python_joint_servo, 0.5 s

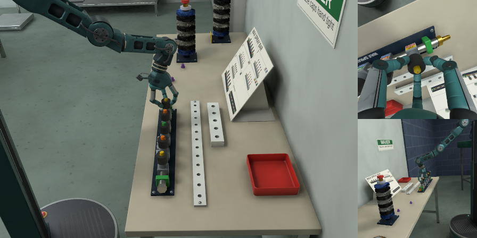R joints 4 43 32 -9 -101 -19, 564 -39 105, 21 5 -98, 94 27 21, 33, tips 0 -28 152, 20 11 152, -21 12 152. Torso joints 839. Base. Camera 143 -1209 895, 31 75 -58, 92 -40 -3
arm.servo_j([0.062, 0.754, 0.554, -0.164, -1.764, -0.326])
arm.gripper.move(0.033)
arm.move_thumb(0.000, -0.028, 0.152)
arm.move_index(0.020, 0.011, 0.152)
arm.move_middle(-0.021, 0.012, 0.152)
torso.move(0.839)
base.move(0.000, 0.000, 0.000)

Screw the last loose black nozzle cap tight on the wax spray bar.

arm.servo_j([0.108, 0.703, 0.658, 0.329, -1.718, 0.750])
arm.gripper.move(0.019)
arm.move_thumb(0.000, -0.017, 0.148)
arm.move_index(0.006, 0.002, 0.145)
arm.move_middle(-0.007, 0.004, 0.145)
